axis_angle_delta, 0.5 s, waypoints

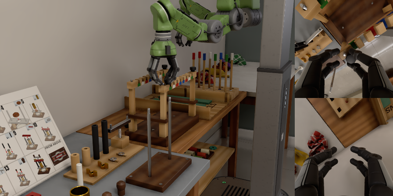R 504 -347 1037, 1 3 -100, 56 83 3, 33, tips 18 -25 146, 18 25 147, -18 24 146, -18 -25 147. L 177 595 1018, 1 -1 -100, -63 -78 0, 22, tips 20 20 147, 18 -18 146, -18 -19 146, -18 16 145. Base. Camera -407 1739 1301, 48 -84 -26, -87 -49 -2

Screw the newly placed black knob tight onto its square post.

right position: 0.0 0.0 0.0; rotation: 0.70 0.71 -0.01 0.1; gripper: 3.3; thumb: 0.0 -0.1 0.0; index: 0.0 0.0 0.0; middle: 0.0 -0.1 0.1; ring: 0.0 0.1 0.0
left position: 0.1 0.0 0.1; rotation: -0.01 0.01 1.00 52.6; gripper: 0.0; thumb: -0.1 -3.0 -1.4; index: 0.0 4.0 -2.0; middle: 0.0 4.1 -2.1; ring: 0.0 -3.7 -2.0
base: 0.0 0.0 0.0
